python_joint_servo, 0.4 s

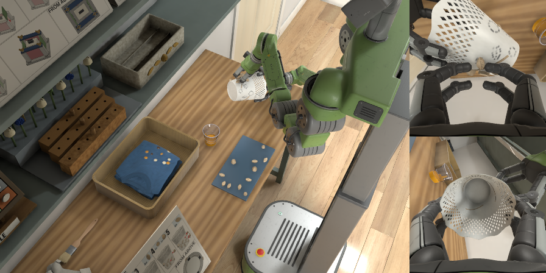R joints 50 -9 41 26 140 -135 -56, 437 -246 162, 57 81 14, 14 -26 95, 112, tips 18 -65 147, 18 64 147, -18 64 147, -18 -62 147. L joints -50 11 49 51 25 -112 -17, 488 -206 230, 35 -10 -93, 20 98 -3, 20, tips 19 18 131, 18 -18 131, -18 -18 130, -18 17 131. Torso joints 828. Base. Camera -22 1138 1606, 28 -55 -78, -87 -49 3
right.servo_j([0.868, -0.165, 0.716, 0.447, 2.436, -2.363, -0.980])
right.gripper.move(0.112)
right.move_thumb(0.018, -0.065, 0.147)
right.move_index(0.018, 0.064, 0.147)
right.move_middle(-0.018, 0.064, 0.147)
right.move_ring(-0.018, -0.062, 0.147)
left.servo_j([-0.869, 0.186, 0.848, 0.887, 0.434, -1.958, -0.295])
left.gripper.move(0.020)
left.move_thumb(0.019, 0.018, 0.131)
left.move_index(0.018, -0.018, 0.131)
left.move_middle(-0.018, -0.018, 0.130)
left.move_ring(-0.018, 0.017, 0.131)
torso.move(0.828)
base.move(0.000, 0.000, 0.000)

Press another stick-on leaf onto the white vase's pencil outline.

right.servo_j([0.868, -0.164, 0.714, 0.445, 2.440, -2.365, -0.980])
right.gripper.move(0.097)
right.move_thumb(0.018, -0.035, 0.150)
right.move_index(0.020, 0.025, 0.148)
right.move_middle(-0.016, 0.023, 0.148)
right.move_ring(-0.016, -0.025, 0.148)
left.servo_j([-0.875, 0.196, 0.846, 0.879, 0.433, -1.959, -0.289])
left.gripper.move(0.019)
left.move_thumb(0.018, 0.017, 0.130)
left.move_index(0.018, -0.019, 0.131)
left.move_middle(-0.018, -0.017, 0.130)
left.move_ring(-0.018, 0.017, 0.130)
